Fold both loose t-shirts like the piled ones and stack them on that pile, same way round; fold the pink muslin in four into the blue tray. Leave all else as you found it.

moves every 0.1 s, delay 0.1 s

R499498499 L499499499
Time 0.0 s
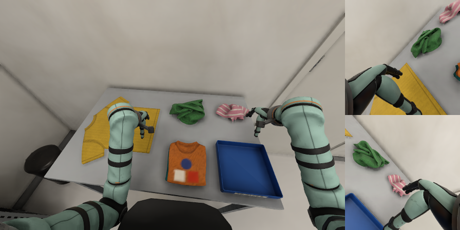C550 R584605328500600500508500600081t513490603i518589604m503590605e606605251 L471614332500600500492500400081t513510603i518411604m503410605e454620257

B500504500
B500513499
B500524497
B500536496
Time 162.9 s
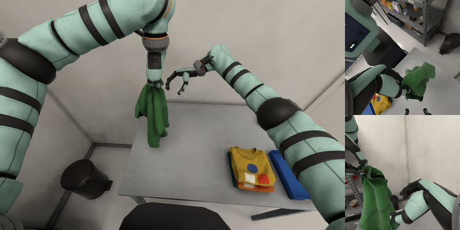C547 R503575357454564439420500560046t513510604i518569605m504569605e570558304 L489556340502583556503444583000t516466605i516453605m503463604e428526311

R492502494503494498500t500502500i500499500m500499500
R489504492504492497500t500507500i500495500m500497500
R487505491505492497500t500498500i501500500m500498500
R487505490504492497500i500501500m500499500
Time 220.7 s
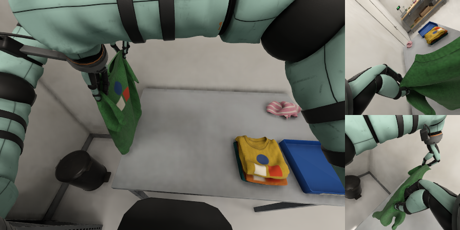C550 R455553312479596480492519598000t514533605i519543605m503540606e541507291 L456553369500600505405502469000t513467605i522460605m502462606e409544303

hold
hold
hold
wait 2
R505502499 L506502498501500500500
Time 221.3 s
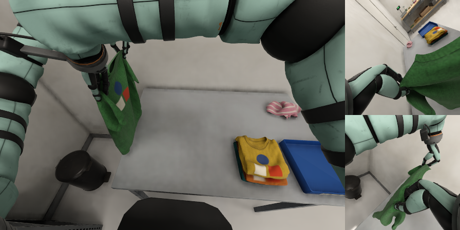C550 R455553312479596480492519598000t514533605i519543605m503540606e541507291 L456553369500600505405502469000t513467605i522460605m502462606e409544303

R509507498499501499500 L511506497501500499500
R514511498499502499500 L516511497501500498500
R517514498498503498500 L520514497501500498500
R519516497498504498500 L523516496502500498500
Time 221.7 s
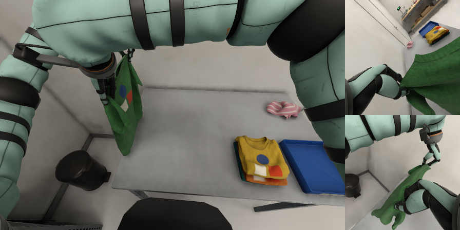C550 R459557312480596479495521598000t514533605i519543605m503540606e544507292 L461557369502600506405504469000t513467605i522460605m502462606e409547303

R520518497498504498500 L523517496502500498500
R520518498498504497500 L523519496502500498500
R521519498497504497500 L524519497502500497500
R521519497497505497500 L523519497502500497500
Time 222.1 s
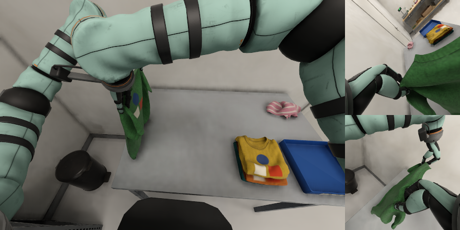C550 R467566311482596477501524597000t514533605i519543605m503540606e549509294 L471566368505599509405508469000t513467605i522460605m502462606e410554304

R521520497497506496500 L523520497502500498500
R522519498497506496500 L522520497502500498500
R522520498498506497500 L522520497502500498500
R522521497498507497500 L522520497502500498500
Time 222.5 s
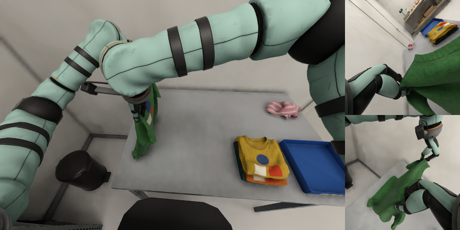C550 R477575311484595474511528595000t514533605i519543605m503540605e554510296 L481576367509599512406512469000t513467605i522460605m502462606e414561304

R522520498497507496500 L522520497502499497500
R522520498497507495500 L522521496502499497500
R523521498498507496500 L522521497503499498500
R523520497498508496500 L521520497503499498500
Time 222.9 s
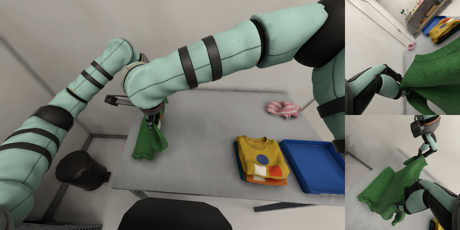C550 R486585310487595472523530592000t514533605i519543606m503540605e557512297 L491585367512598515407516468000t513467605i522460605m502462606e417569303

R523520497498508496500 L522520497502499498500
R522520497498508496500e506510504 L522520497502500497500
R523520498498508495500e506510504 L522520497502500497500
R523520498498508495500e505508503 L522520497502499497500
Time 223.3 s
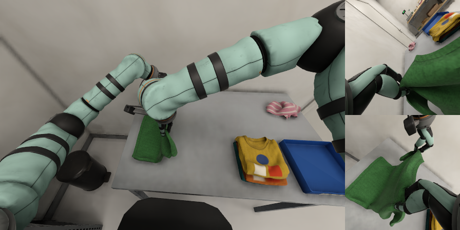C550 R496595310489595471536531588000t514533605i519543606m503540605e560515298 L500595366516597518408521468000t513467605i522460605m502462606e422576302

R522520498498508496500e504509503 L522520497503499497500
R522520498498509496500e504509503 L522520497503499497500
R523519497498509495500e504509503 L523519496502499497500
R523519497499509495500e504509503 L522519496502499497500
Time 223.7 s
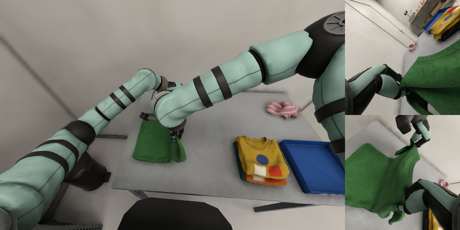C550 R506605309491595469549532581000t514533605i519543606m503540605e563518299 L510605366520596522409526468000t513467605i522461605m502462606e429583300

R523519497499510495500e504510503 L522519496502500497500e509509497
R523519497499511495500 L522520497502500496500e520514493
R522519498499511495500 L522519498502499496500
R522519497499510495500 L523519496502499496500
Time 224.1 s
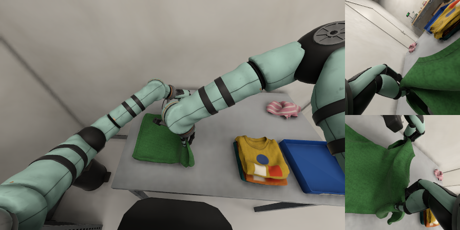C550 R516614308493595468564529571000t514533605i519543606m503540605e565522300 L520614365525594524411532468000t513467605i522461605m502462606e436589298

R523519497499510495500 L523519496502499496500
R523519498499510494500 L523518496502499496500
R523519497498510494500 L523518497502500496500
R523518497498509494500 L522518497501500496500
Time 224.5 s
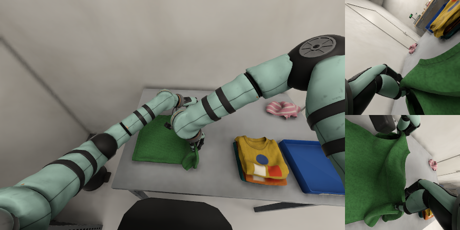C550 R526623308496594467576525560000t514533605i519543606m503540605e565527301 L530623364530592526413538468000t513467605i522461605m502462606e444594295

R524517498499509493500 L523518496501500496500
R524517498500508492500 L524517496502500496500
R523516498500507491500 L523516497502500495500
R520515497500505490500e488509502 L521514497501500496500
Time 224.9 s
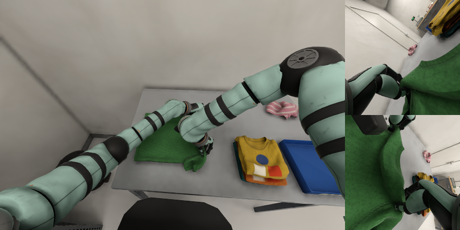C550 R537632307501594466586517549000t514533605i519543606m503540605e566531302 L541632363536589528416544469000t513467605i522461605m502462606e454595293

R517512497500504490500e480503501 L518511498501500497500
R513508498500503492500e482501500 L513508498501500497500
R509505499501502495500e488502500 L509504498
R505502499e494502500 L504501498
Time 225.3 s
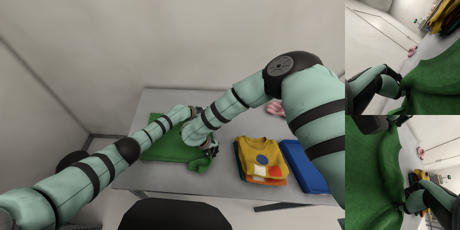C550 R544637306511593465590505544000t514533605i519543606m503540605e559534303 L549637363540587529418548470000t513467605i522461605m502462606e464594291

R501499499500500499500 L501499498
hold
hold
hold
hold
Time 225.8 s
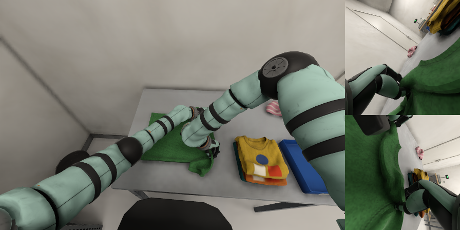C550 R545638306513593465590504543000t514533605i519543606m503540605e557534303 L549638363540587529418548470000t513467605i522461605m502462606e466593291

hold
L498498498
R499499500 L498497498
L498497498
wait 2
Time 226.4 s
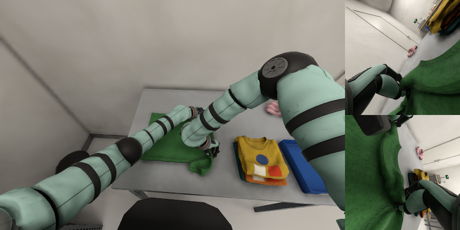C550 R545638307512593465590504543000t514533605i519543606m503540605e557534303 L549638363540587529418548469000t513467605i522461605m502462606e466594291

hold
hold
R500500499 L500500498e501497503
R501502499t500514494i498491496m500498498 L501502498t501487495i495506498m502502498e503495503
R502503499t499501498i499503500m500508500 L502501498t500500498i496495500m500491500e505496502
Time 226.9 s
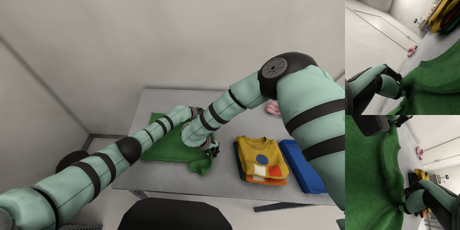C550 R545638307513593465590504543000t514533605i519543606m503540605e557534303 L549639363540587529418548469000t513467605i522460605m502462606e465593291

R503501499t499489499i499514500m500516500 L503499498t500512500i497483501m500483500e505496501
R504500498t499486500i499514500m500520501 L503498498t501515500i499481500m500482500e505495502
R504499498t500486500i499515499m500514500 L503498498t501514500i499482498m501486499e506494502
R505499499500499500500t500493501i500508500m500506500 L504498498t500507500i499491499m501492500e508494501
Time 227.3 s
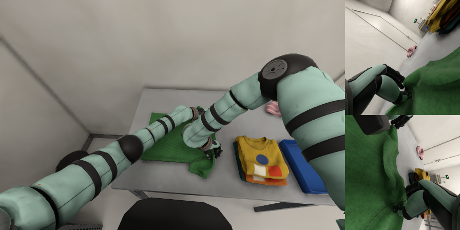C550 R546639306513593465590504543021t513523604i518555606m503557606e558535303 L551639363540587529418548470021t513478604i518445606m503445605e467592292

R506498499500498501500t500498500i500503500 L506497498e510494501
R508498499500498501500 L508497498501500499500m500499500e513493500
R511497499 L510497497501500498500e516492498
R512495499500498500500 L510495497501500497500i500501500e516491498
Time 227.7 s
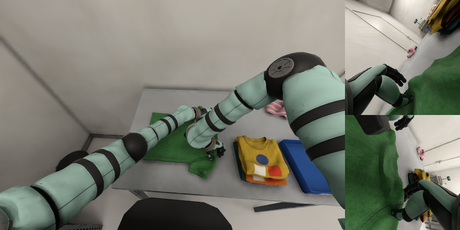C550 R550639306512593465589505546029t513519604i518560605m503560605e561534303 L554639363541586529418549470030t512482604i517439605m503439605e471589292

R511494499500497501500 L509493497e512492499
R508490498500496502500 L507488497501499499500
R506485498501495504500 L504483497500497500500
R504479499502494505500 L502478496498496501500t500499500
